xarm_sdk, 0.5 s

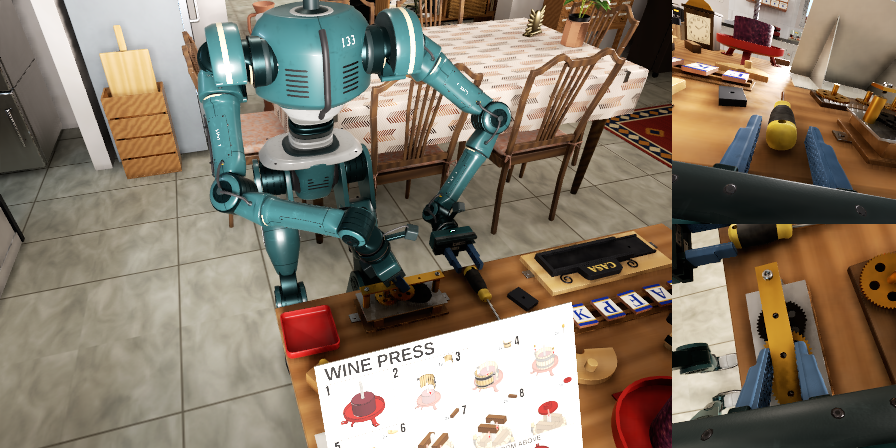R 490 71 87, 0 51 -86, 100 0 0, 24. L 431 281 26, 100 -5 -4, -5 -100 0, 46. Base. Camera 1154 -261 816, -76 21 -61, 28 96 -1
right.set_servo_cartesian([490.4, 71.0, 86.5, 179.8, -30.6, 90.3])
right.set_gripper_position(183)
left.set_servo_cartesian([431.0, 280.9, 25.9, 174.8, -87.9, 2.1])
left.set_gripper_position(359)
base.move(0.0, 0.0, 0.0)

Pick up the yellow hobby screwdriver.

right.set_servo_cartesian([490.7, 70.9, 83.1, 179.8, -30.7, 90.3])
right.set_gripper_position(1)
left.set_servo_cartesian([427.2, 281.0, 27.0, 175.2, -88.1, 1.6])
base.move(-0.1, 0.2, 0.0)
